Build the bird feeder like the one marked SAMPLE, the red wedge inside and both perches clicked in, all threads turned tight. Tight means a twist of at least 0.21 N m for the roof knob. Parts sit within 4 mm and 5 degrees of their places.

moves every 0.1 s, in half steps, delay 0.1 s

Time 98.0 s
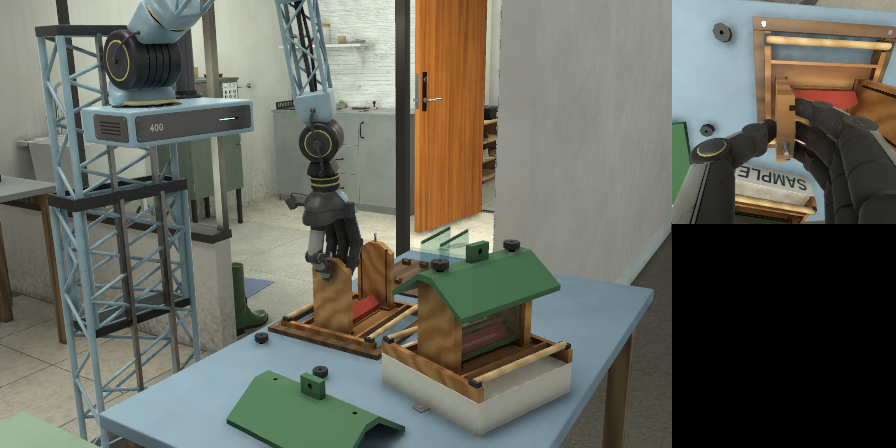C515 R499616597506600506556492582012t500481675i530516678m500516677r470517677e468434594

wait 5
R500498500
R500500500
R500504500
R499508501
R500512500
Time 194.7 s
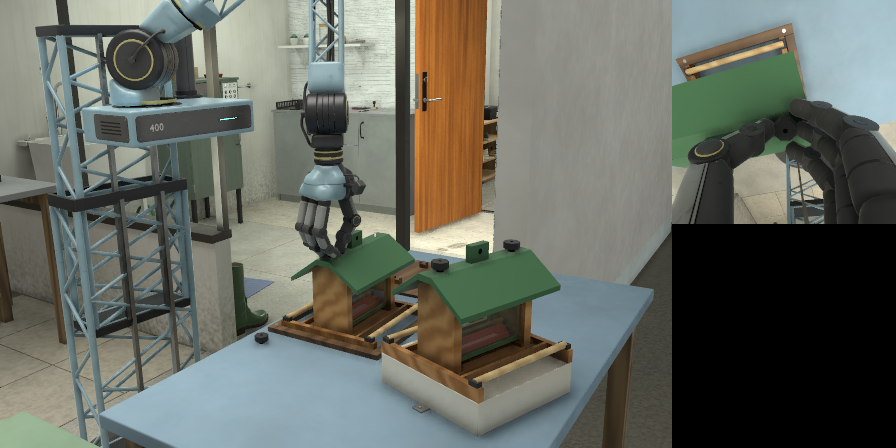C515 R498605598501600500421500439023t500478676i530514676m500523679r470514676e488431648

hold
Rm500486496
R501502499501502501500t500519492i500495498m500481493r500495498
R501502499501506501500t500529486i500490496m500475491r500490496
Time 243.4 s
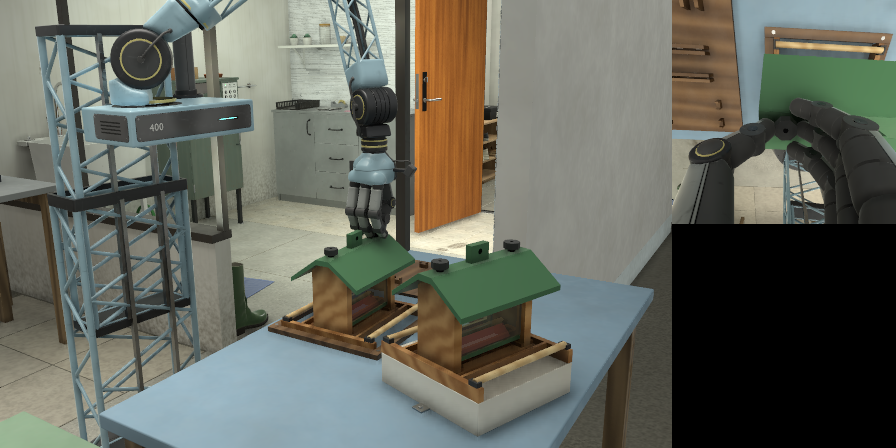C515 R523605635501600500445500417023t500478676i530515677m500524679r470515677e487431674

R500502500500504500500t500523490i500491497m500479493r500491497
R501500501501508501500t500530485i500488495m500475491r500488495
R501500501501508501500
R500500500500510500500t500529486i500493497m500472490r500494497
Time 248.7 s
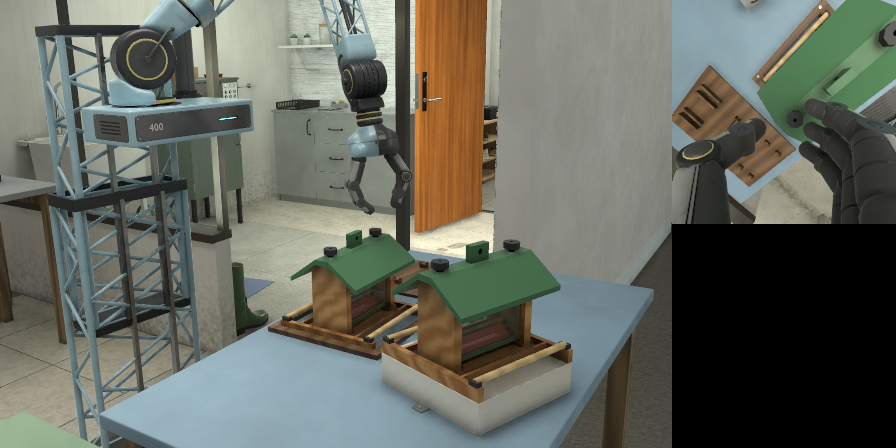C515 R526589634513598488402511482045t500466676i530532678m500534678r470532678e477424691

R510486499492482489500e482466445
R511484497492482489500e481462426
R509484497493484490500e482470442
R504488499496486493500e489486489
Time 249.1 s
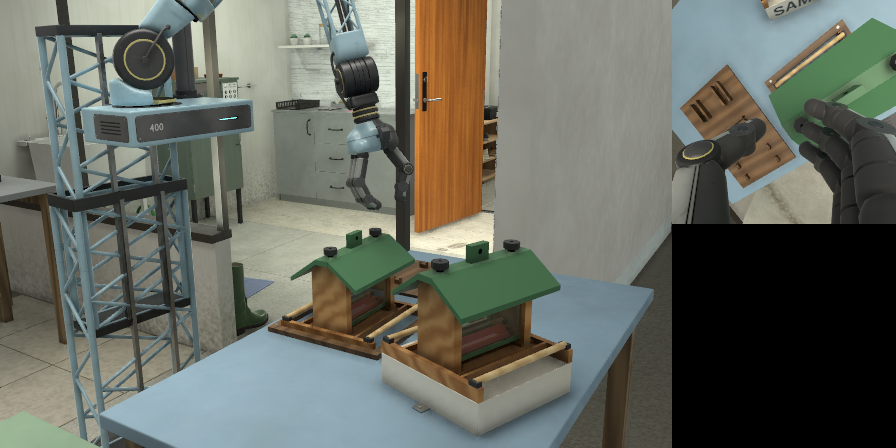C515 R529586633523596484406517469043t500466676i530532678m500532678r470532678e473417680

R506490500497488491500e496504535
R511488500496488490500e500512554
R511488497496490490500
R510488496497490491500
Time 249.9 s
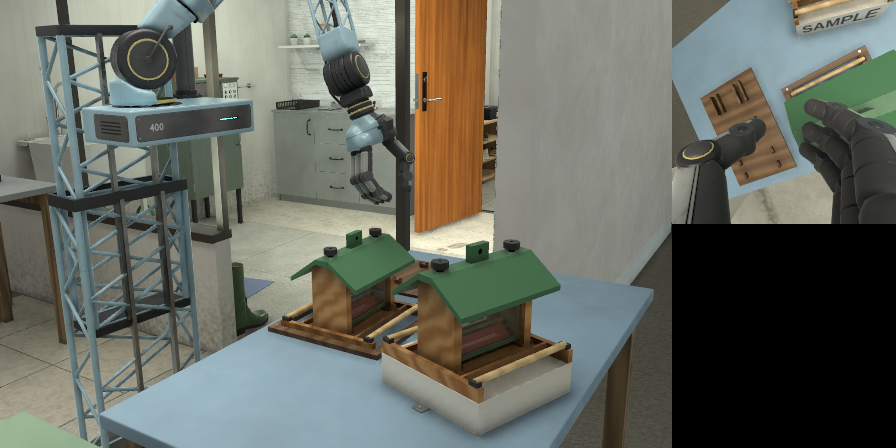C515 R532582633536592485415525454043t500466676i530532678m500532678r470532678e471418691

R507490499496490493500e500516537
R510484499496486490500e500518540
R517476494496480484500
R518474493496482484500
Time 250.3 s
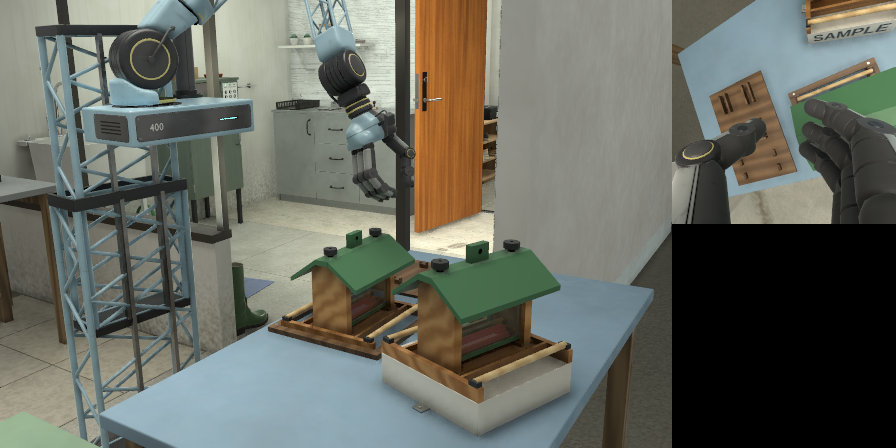C515 R534579632542590485420529447043t500466676i530532678m500532678r470532678e471421698

R513486496497490491500
R503496497499496496500
hold
hold
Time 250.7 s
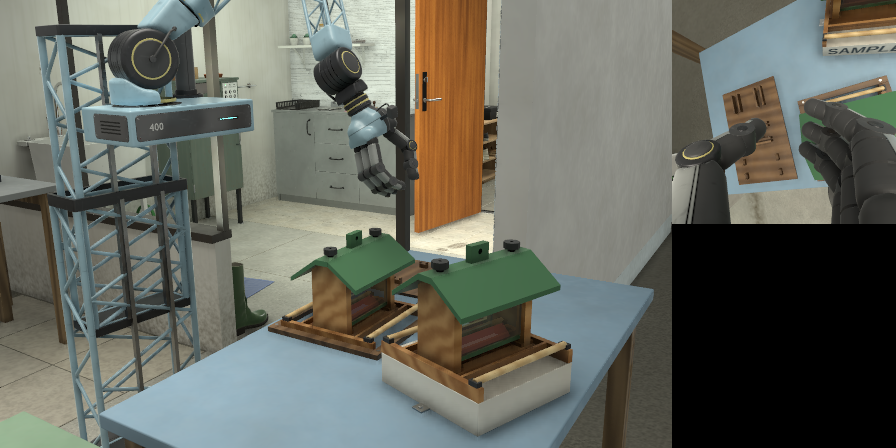C515 R537576631550586488428533439043t500466676i530532678m500532678r470532678e471423702

hold
R500500500
hold
hold
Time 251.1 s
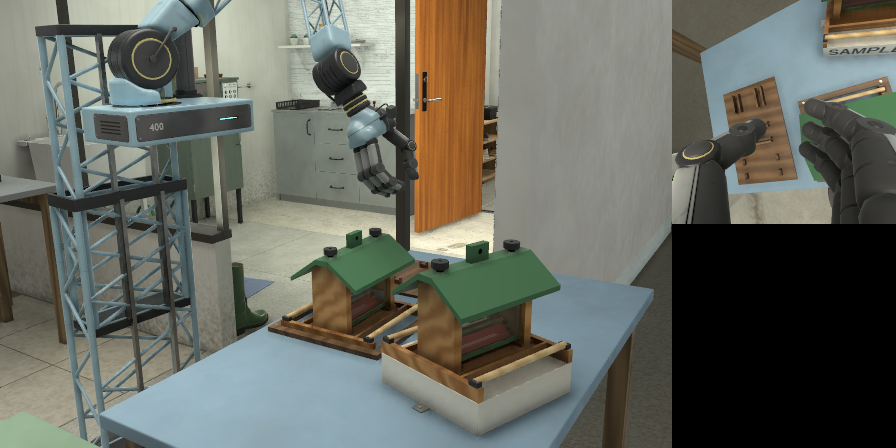C515 R537576631550586488428533439043t500466676i530532678m500532678r470532678e471423702

hold
hold
hold
hold
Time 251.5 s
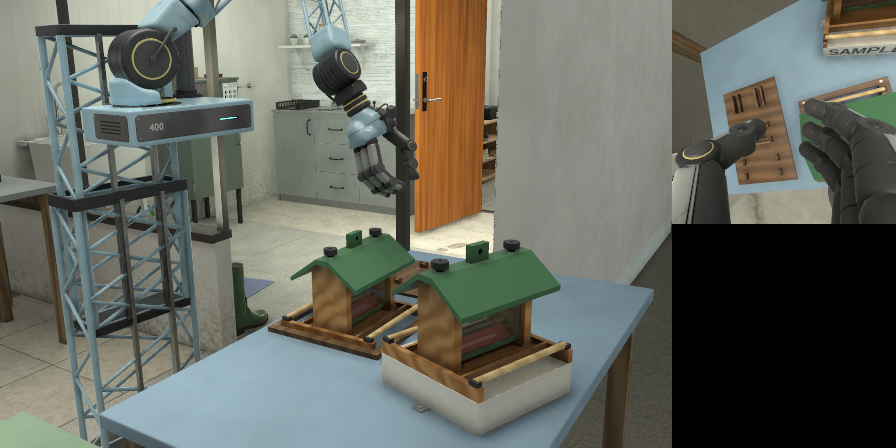C515 R537576632550586487428533439043t500466676i530532678m500532678r470532678e471423702

done
